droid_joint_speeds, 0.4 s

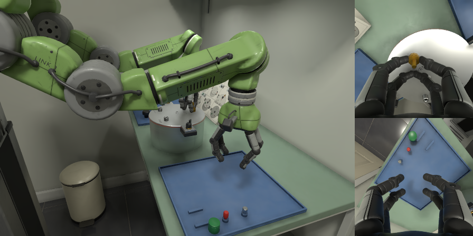R joints 12 -17 61 62 130 135 -6, 471 -280 148, 0 1 -100, -56 83 1, 39, tips 18 -28 147, 18 27 147, -18 28 146, -18 -28 146. L joints -12 9 34 63 131 134 -174, 543 99 138, 0 0 -100, -72 -69 1, 16, tips 18 16 146, 18 -17 146, -18 -5 145, -18 4 145. Torso joints 842. Base. Camera 141 -639 465, 39 83 -41, 90 -43 -1

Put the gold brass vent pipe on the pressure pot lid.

[0.00, 0.01, 0.00, -0.01, 0.00, 0.00, 0.00, 0.69, 0.000, 0.000, 0.000, 0.000, 0.000, 0.000, 0.000, 0.000, 0.000, 0.000, 0.000, 0.000, -0.02, -0.01, -0.02, 0.04, -0.03, 0.02, 0.26, 0.83, 0.000, 0.058, 0.022, -0.005, -0.082, 0.037, 0.000, -0.074, 0.042, 0.000, 0.076, 0.042, 0.000, 0.000, 0.000, 0.000]
